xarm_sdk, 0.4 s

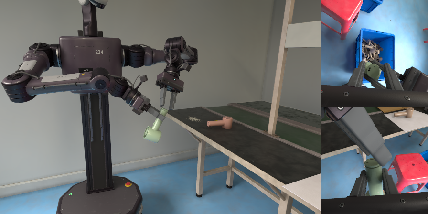R 459 251 155, 32 77 -56, 94 -32 11, 28. L 463 270 203, 49 -30 -82, 17 -89 43, 37. Camera 1248 -7 406, -92 29 -25, 30 95 1
right.set_servo_cartesian([458.7, 250.6, 155.1, 168.9, -55.5, 80.5])
right.set_gripper_position(220)
left.set_servo_cartesian([463.0, 270.5, 203.1, 152.4, -22.7, 21.9])
left.set_gripper_position(284)

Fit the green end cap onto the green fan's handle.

right.set_servo_cartesian([458.8, 250.5, 155.2, 168.9, -55.5, 80.6])
right.set_gripper_position(0)
left.set_servo_cartesian([463.9, 270.4, 203.1, 152.4, -22.7, 21.9])
left.set_gripper_position(98)
